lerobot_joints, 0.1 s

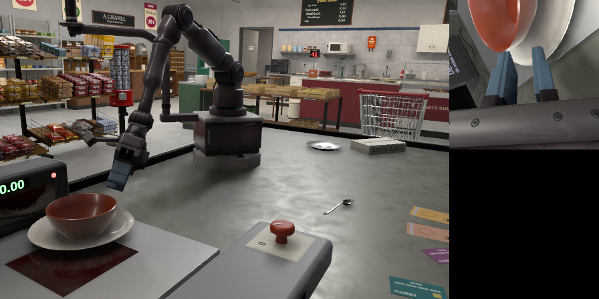R joints 53 55 2 101 -36 -29 -98, 375 -391 78, 68 -38 -63, -71 -9 -70, 20. Camera 1189 -415 360, -92 31 -25, 32 95 3
{"j1.pos": 53.1, "j2.pos": 54.6, "j3.pos": 1.5, "j4.pos": 101.1, "j5.pos": -36.3, "j6.pos": -28.9, "j7.pos": -98.4, "grip.pos": 21}

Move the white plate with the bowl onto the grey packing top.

{"j1.pos": 53.7, "j2.pos": 55.5, "j3.pos": -0.1, "j4.pos": 104.2, "j5.pos": -33.2, "j6.pos": -36.3, "j7.pos": -94.0, "grip.pos": 21}
